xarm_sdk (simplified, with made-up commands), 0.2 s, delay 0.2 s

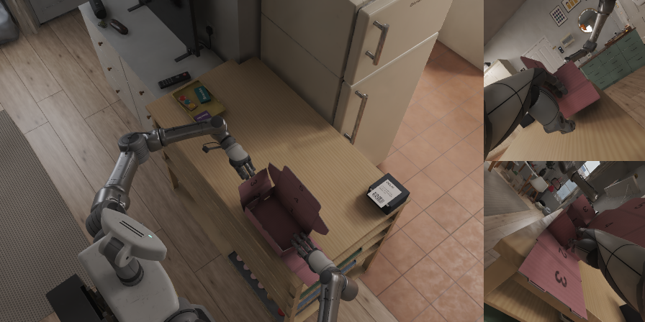R 623 -182 821, 23 36 -90, -2 93 37, 40, tips 30 105 101, 28 155 104, 5 165 110, -19 154 108. L 628 206 925, -2 -59 -81, 3 81 -59, 62, tips 12 -12 134, 26 -90 136, 7 -90 136, -11 -43 71. Base. Camera 29 -564 2549, 33 44 -84, 78 -63 -2
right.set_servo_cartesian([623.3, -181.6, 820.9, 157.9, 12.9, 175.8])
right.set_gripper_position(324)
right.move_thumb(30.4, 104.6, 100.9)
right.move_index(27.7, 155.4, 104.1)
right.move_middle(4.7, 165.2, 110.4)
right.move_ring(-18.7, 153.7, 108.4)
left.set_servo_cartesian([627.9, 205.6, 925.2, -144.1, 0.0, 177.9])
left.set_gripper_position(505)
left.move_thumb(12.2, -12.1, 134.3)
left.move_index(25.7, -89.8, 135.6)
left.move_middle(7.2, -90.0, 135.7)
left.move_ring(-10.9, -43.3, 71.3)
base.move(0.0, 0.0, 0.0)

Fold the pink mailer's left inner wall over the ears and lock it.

right.set_servo_cartesian([624.1, -182.6, 814.8, 159.5, 15.5, 176.7])
right.set_gripper_position(200)
right.move_thumb(30.1, 104.9, 100.6)
right.move_index(33.7, 146.4, 113.1)
right.move_middle(4.5, 165.8, 109.9)
right.move_ring(-19.1, 156.0, 106.0)
left.set_servo_cartesian([628.2, 205.3, 924.8, -144.2, 0.0, 177.9])
left.set_gripper_position(504)
left.move_thumb(11.9, -12.3, 134.3)
left.move_index(25.7, -89.9, 135.6)
left.move_middle(7.6, -90.7, 136.2)
left.move_ring(-10.9, -43.6, 71.2)
base.move(-0.2, 0.0, 0.0)
